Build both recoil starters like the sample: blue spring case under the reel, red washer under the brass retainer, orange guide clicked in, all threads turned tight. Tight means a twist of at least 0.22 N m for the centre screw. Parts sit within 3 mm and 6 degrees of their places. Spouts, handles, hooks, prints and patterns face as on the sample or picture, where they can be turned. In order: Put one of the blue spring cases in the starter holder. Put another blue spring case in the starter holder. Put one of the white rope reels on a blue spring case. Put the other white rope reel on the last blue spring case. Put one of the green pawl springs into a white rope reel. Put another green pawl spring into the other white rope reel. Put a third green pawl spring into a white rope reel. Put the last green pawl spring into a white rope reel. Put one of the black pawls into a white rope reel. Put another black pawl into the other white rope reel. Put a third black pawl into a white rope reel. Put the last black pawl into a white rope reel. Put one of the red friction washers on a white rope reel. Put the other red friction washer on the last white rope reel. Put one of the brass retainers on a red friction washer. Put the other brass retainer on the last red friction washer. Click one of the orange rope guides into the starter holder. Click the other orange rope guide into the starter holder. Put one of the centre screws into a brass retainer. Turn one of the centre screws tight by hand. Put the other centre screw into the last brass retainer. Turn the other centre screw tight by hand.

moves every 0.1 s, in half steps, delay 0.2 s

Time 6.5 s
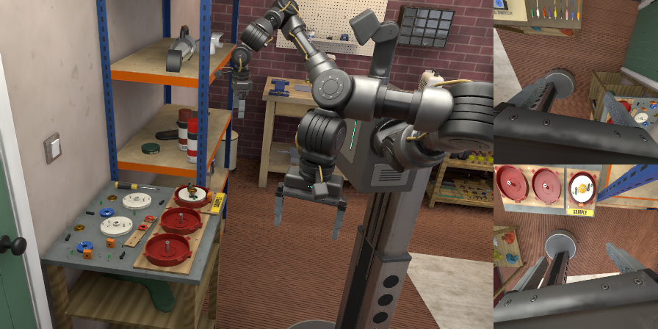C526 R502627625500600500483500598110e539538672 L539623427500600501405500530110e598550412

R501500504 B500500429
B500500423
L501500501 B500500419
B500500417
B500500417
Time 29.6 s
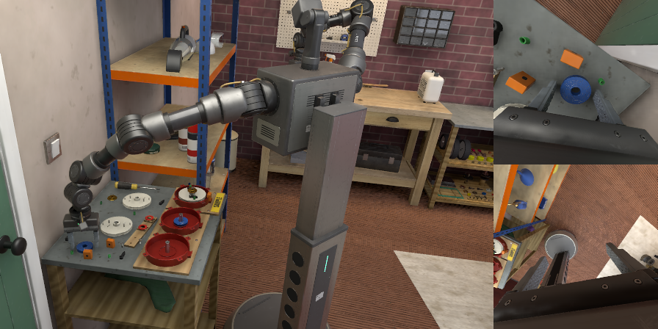C526 R570627735500600500577500564110e630538726 L373736543500600500402500478069e422624545

hold
hold
L500500500500500500493
L500500500500500500504
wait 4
L501494499
L506486500
L518468499500502500500
L537450500501504499500
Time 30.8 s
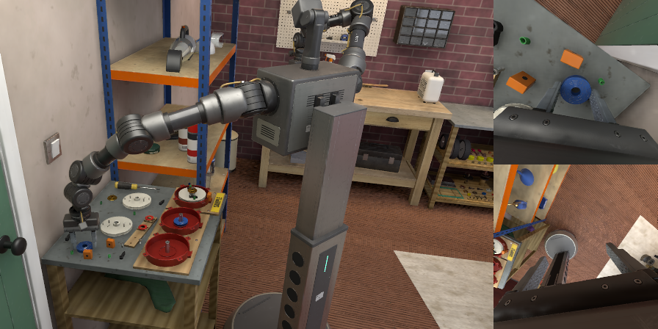C526 R570627735500600500577500564110e630538726 L373736543500600500402500478055e422624545

L568430497500506500500
L593422497500510500500
L615426496500512500500
L623440496501512499500
L627462497501512499500
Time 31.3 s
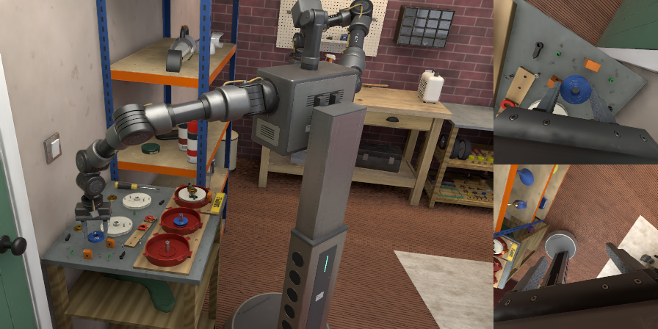C526 R570627735500600500577500564110e630538726 L386722542499600500401499483055e426610528

L624480497501512499500
L627494497500512497500
L626498496500512497500
L626500496500512497500
L622500494500512500500e534486466
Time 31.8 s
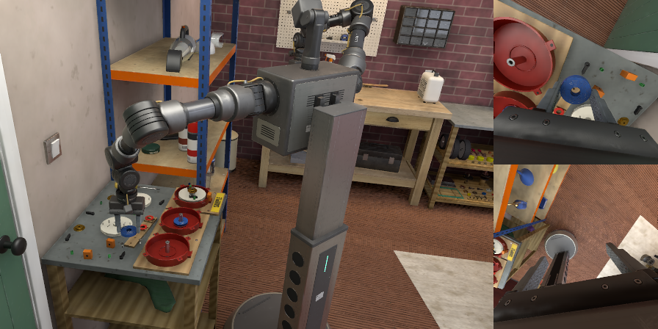C526 R570627735500600500577500564110e630538726 L416715541499600500400499493055e440600508

L609502496500510500500e528492474
L592504498500510500500
L569510498
L547514498501506499500
L524512499e489496511
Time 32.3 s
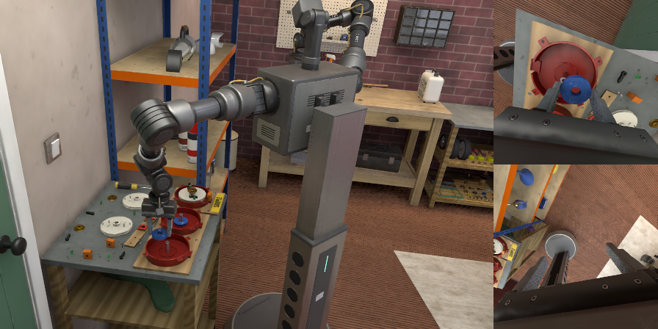C526 R570627735500600500577500564110e630538726 L442715540499600500400499502055e447597502

L510506499e489498509
L503502500
hold
hold
hold
hold
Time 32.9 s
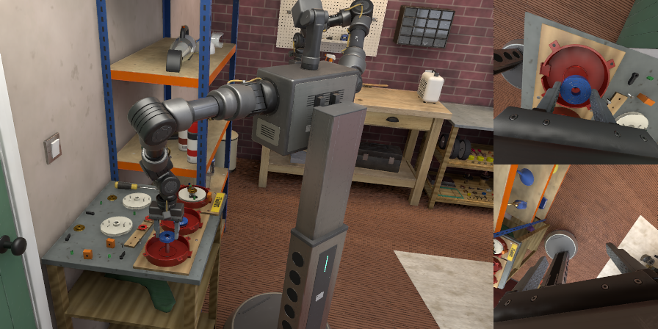C526 R570627735500600500577500564110e630538726 L447717540500600500400500504055e445597503

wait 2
L500502500
L501504501
L501510501
L501514501
L500516500
L500516500
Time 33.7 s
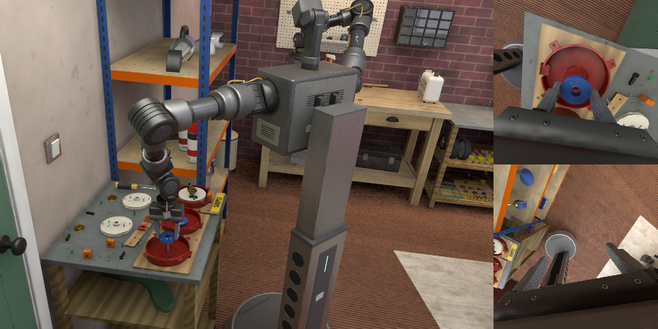C526 R570627735500600500577500564110e630538726 L447718540500600500400500504055e445597503

L500512500
L500508500e487504513
L500504500
hold
L500502500
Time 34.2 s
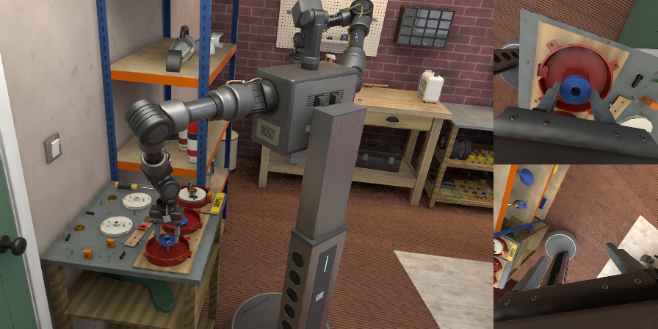C526 R570627735500600500577500564110e630538726 L447722540500600500400500504055e442599506

hold
hold
hold
L500500500
L500504500
L500512500
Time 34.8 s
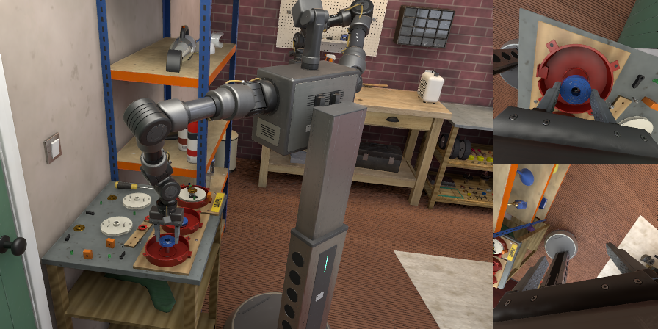C526 R570627735500600500577500564110e630538726 L447722540500600500400500504055e441599506

L500522500
L500530500
L500534500
L500534500
L500528500
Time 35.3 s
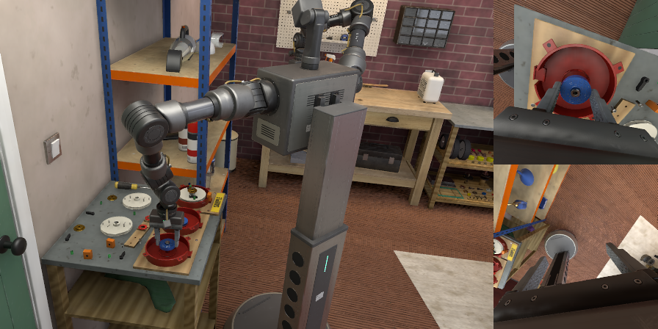C526 R570627735500600500577500564110e630538726 L447727540500600500400500504055e439601509

L501518501
L500510500
hold
hold
hold
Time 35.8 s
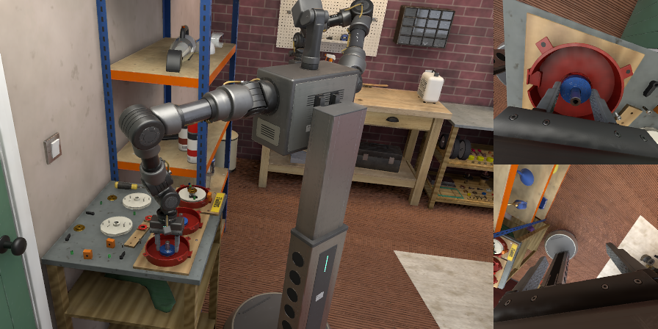C526 R570627735500600500577500564110e630538726 L447732540500600500400500504055e435605513

L500500500500500500513
hold
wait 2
L501496501
L501490501
L500478500
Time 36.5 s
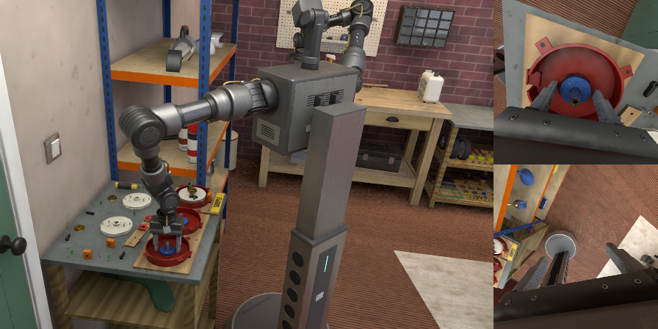C526 R570627735500600500577500564110e630538726 L447732540500600500400500504068e435605513

L499460499
L493446504500496500500
L483442511500488500500
L463454526500474500500
L441472540500458500500
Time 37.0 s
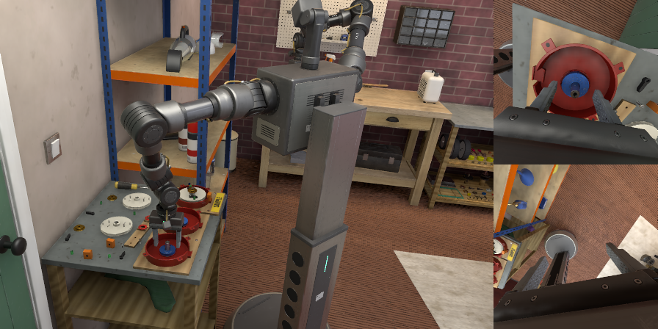C526 R570627735500600500577500564110e630538726 L446725540500600500400500504068e439601509

L417490555499444499473
L403498564499436499500
L394500569500432500500
L395500568500430500500
L395500568499430501500
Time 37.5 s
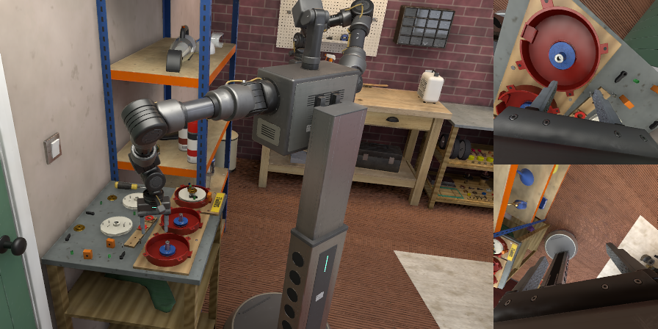C526 R570627735500600500577500564110e630538726 L431719550500600500405500469065e437601511

L394500569499428501500
L400504567499432501500
L403512564500434500500
L415518557500442500500
L431524544500454500500
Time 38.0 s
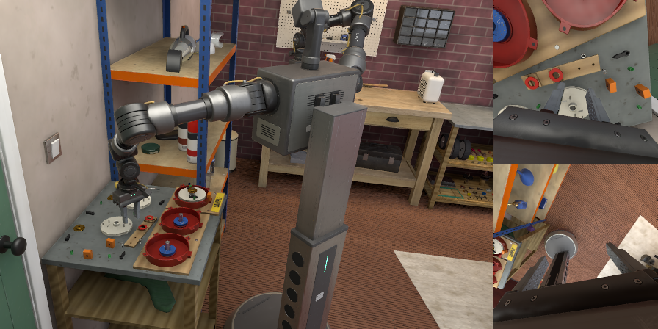C526 R570627735500600500577500564110e630538726 L407719567500600500438500422041e427608526

L452522531499468501500
L470518518499480501500
L486510509500490503500
L494504503
hold
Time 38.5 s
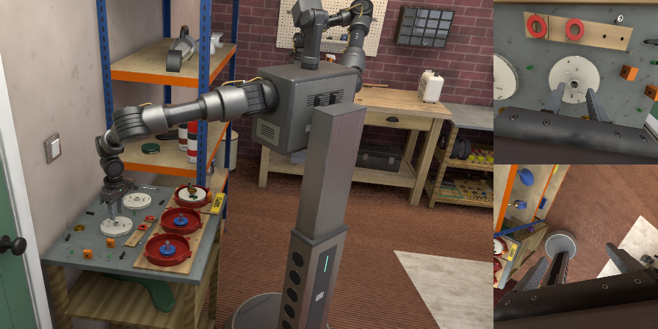C526 R570627735500600500577500564110e630538726 L391724577501600500469500405041e421615540

L500498500500500500500
hold
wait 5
L501504501
L501508501
L503518500
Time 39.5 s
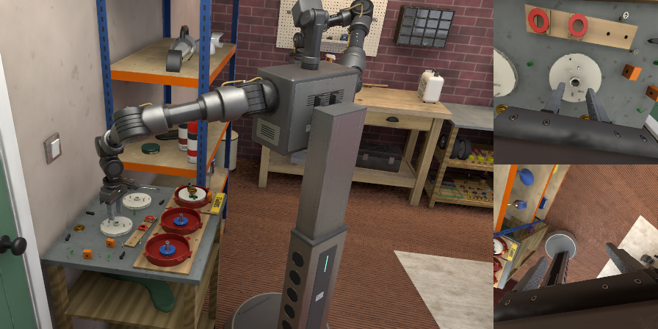C526 R570627735500600500577500564110e630538726 L391724577500600500470500405041e421615541

L503526500
L503530500
L500528500
L499524499
L500520500
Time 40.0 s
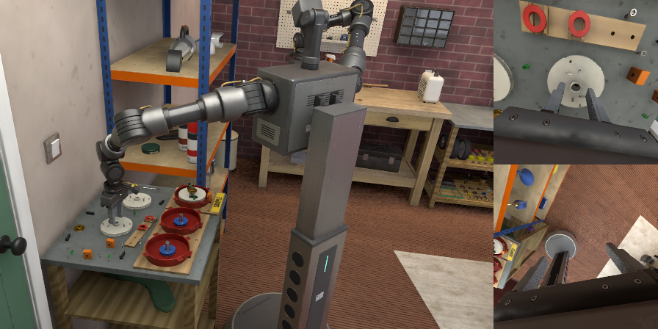C526 R570627735500600500577500564110e630538726 L391729577500600500470500405041e421618543

L501514501
L500510500
L499506499
hold
hold
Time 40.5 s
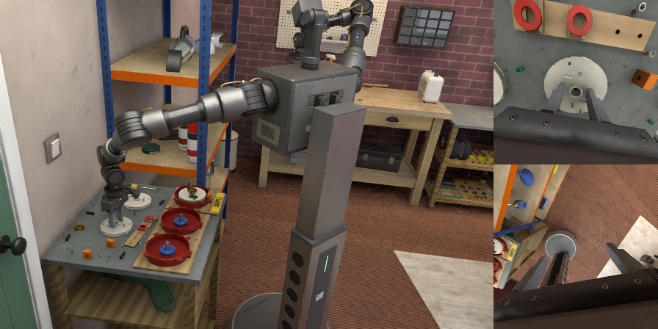C526 R570627735500600500577500564110e630538726 L391733577500600500470500405041e421620545

L501500501501500499477
hold
hold
L500500500
hold
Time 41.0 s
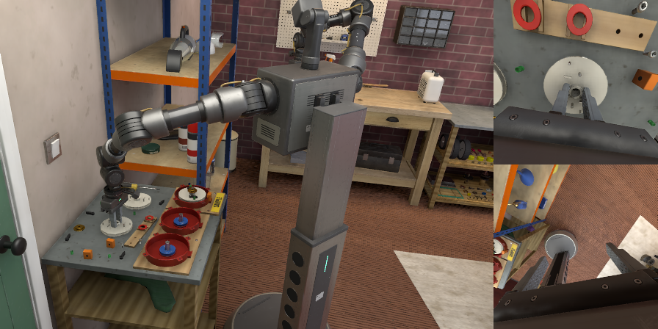C526 R570627735500600500577500564110e630538726 L391734577501600500470500405025e421621545

hold
L501494499500502500490
L503488497
L514468491500510500500
L530448482500520500500
L555428465500538500500
L576422449500554500500
L593428438500566500500
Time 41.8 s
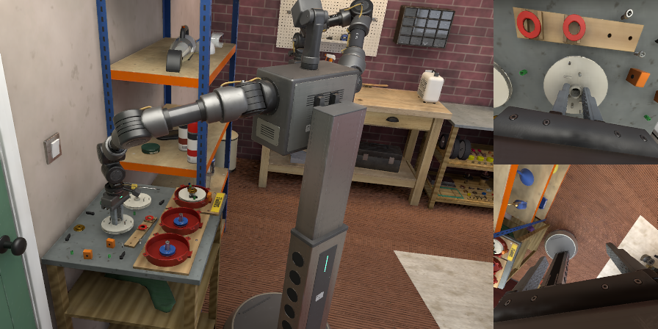C526 R570627735500600500577500564110e630538726 L393729576500600500464500407024e422617540

L602440432500572500500
L605462432500574497500
L607480429500576497500
L605494432499574499500
Re500500500 L603498431500574500500e551468441
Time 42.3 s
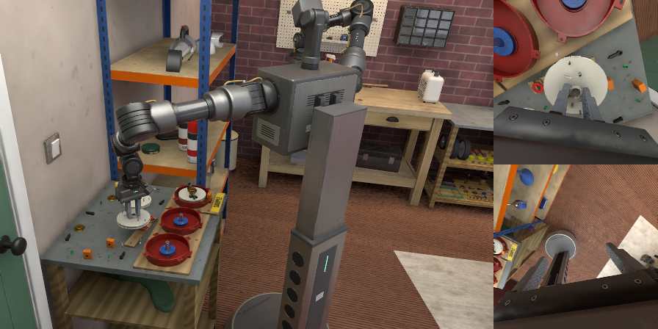C526 R570627735500600500577500564110e630538726 L414713562499600500422500437024e432604518

L599500435500570500500e551470446
L590500440501564499500
L575504450500552500500
L556510463500540500500
L537512477499526499500
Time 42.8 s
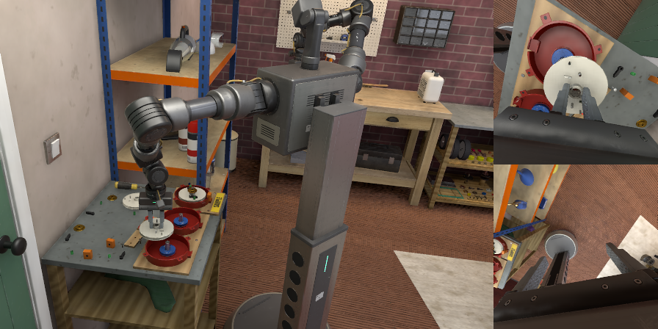C526 R570627735500600500577500564110e630538726 L438713546500600500400500491024e443596505

L518512487500516497500
L507508496
hold
hold
L500498500
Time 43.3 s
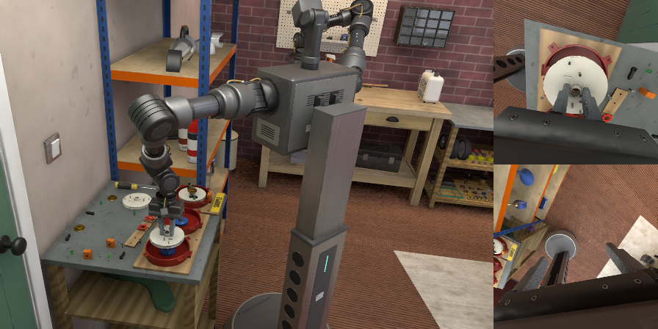C526 R570627735500600500577500564110e630538726 L447715540500600500401501513024e445594503

hold
hold
hold
L500502500
L500504500
L501510499
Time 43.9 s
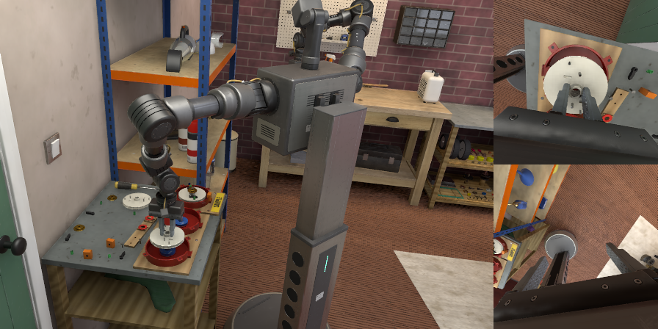C526 R570627735500600500577500564110e630538726 L447715540500600500401501512024e445594503

L501514499
L501516499
L500514500
L500512500
L500508500
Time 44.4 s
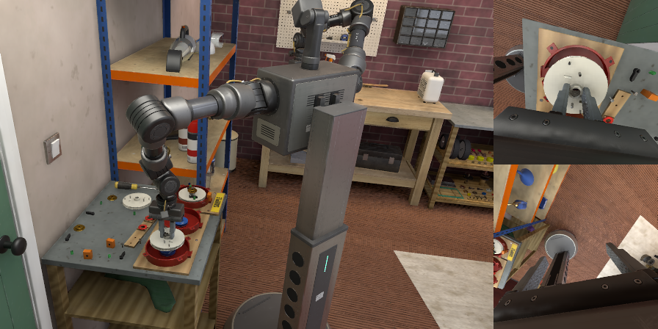C526 R570627735500600500577500564110e630538726 L447718540500600500401500512024e444596504

hold
L501502501
hold
hold
hold
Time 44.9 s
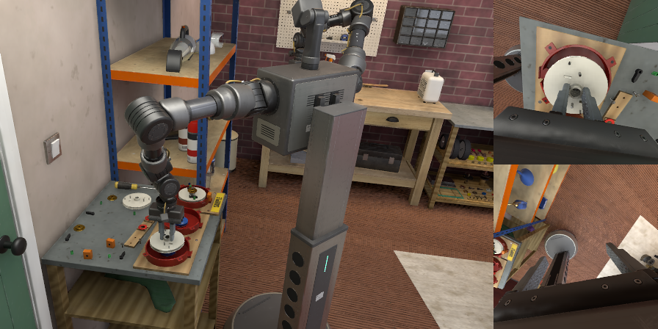C526 R570627735500600500577500564110e630538726 L447720540500600500401500512024e442597505

L500500500
L500504500
L500514500
L500522500
L500528500
L500528500
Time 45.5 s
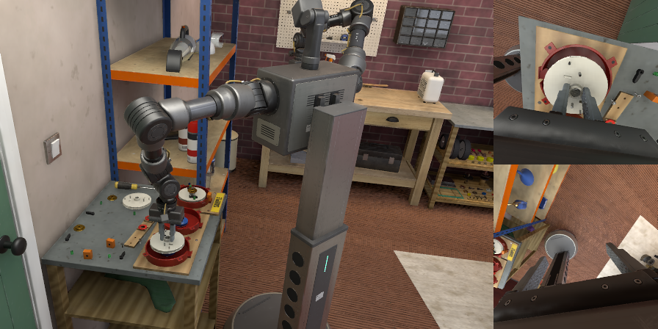C526 R570627735500600500577500564110e630538726 L447721540501600500401501512024e441598506

L500520500
L500510500
L500504500
hold
hold
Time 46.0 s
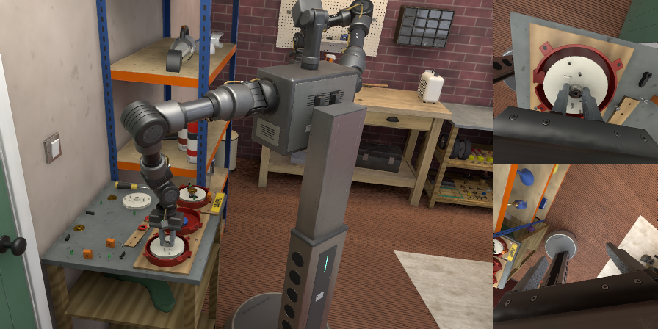C526 R570627735500600500577500564110e630538726 L447726540501600500401501512024e438601510

hold
L500498500500500500510
hold
hold
hold
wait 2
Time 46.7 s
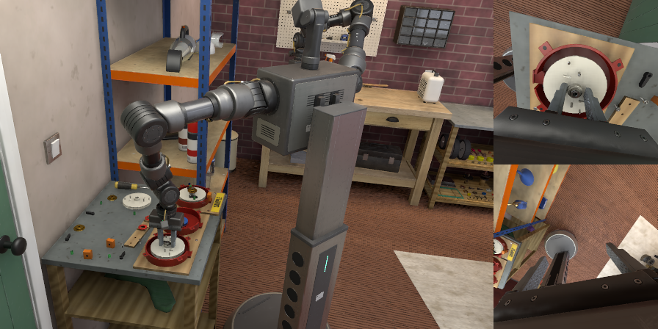C526 R570627735500600500577500564110e630538726 L447726540501600500401501512034e438601510

L500498500
L500492500
L497478506500498500500
L493462516500494500500
L482458535500484500506
L468466558500474500500
L453482584500464500500
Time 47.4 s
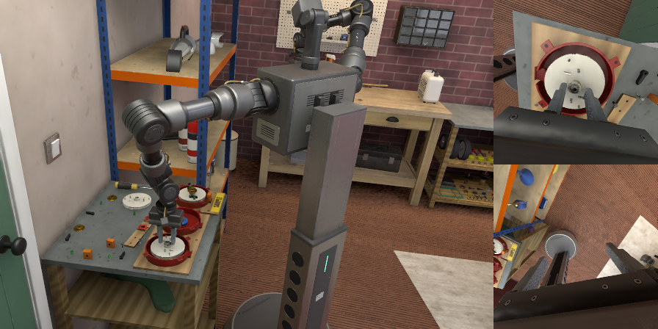C526 R570627735500600500577500564110e630538726 L446723541500600500401500511034e440599508

L444494599499458501500
L437498609499452501500
L437500612500450500500
L438500610500450500500
L438500610500452500500
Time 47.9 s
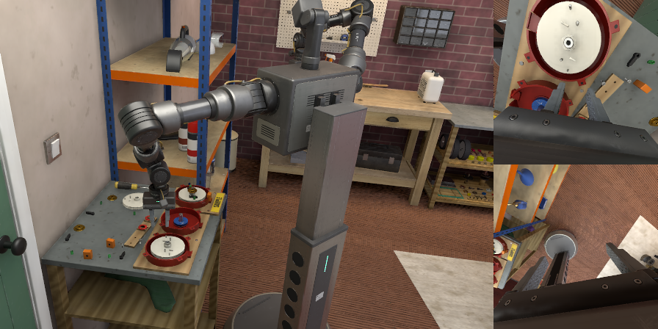C526 R570627735500600500577500564110e630538726 L435718560500600500402500482040e433604516

L439500609500452500500
L438500610500450500500
L439500609499452501500e463520599
L438500610499452501500
L438500610499452501500
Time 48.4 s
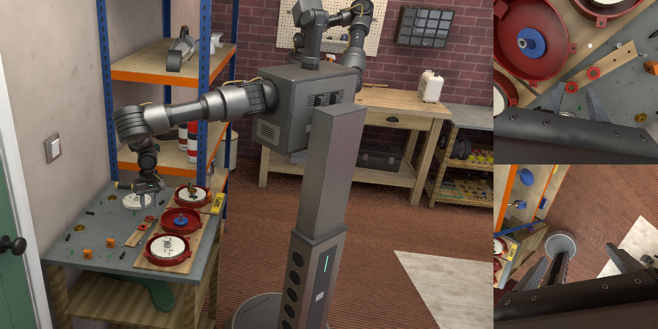C526 R570627735500600500577500564110e630538726 L421718587500600500417500444040e422613537

L439504606500452500500
L444510602500454500500
L446520593501458501500
L458524576501466501500
L468526555500476503500
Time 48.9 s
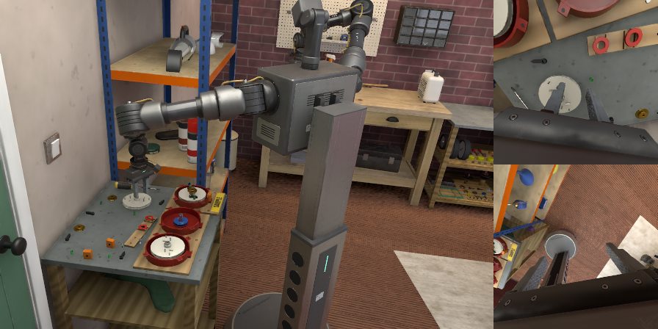C526 R570627735500600500577500564110e630538726 L406719612501600500445500417040e417618562

L479520535499484501500
L489512517
L496504507500496500500
hold
hold
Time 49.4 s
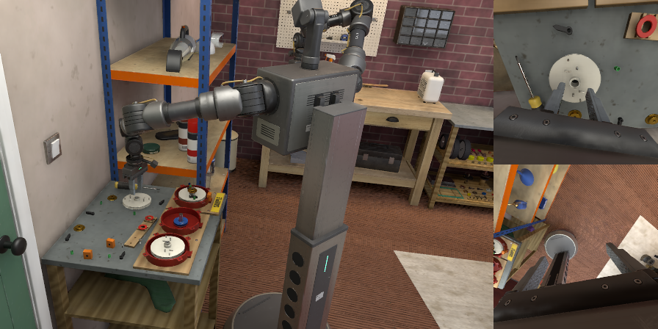C526 R570627735500600500577500564110e630538726 L399724625500600499462499407040e417623577

hold
hold
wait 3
L501504499
L501510499
L501518499
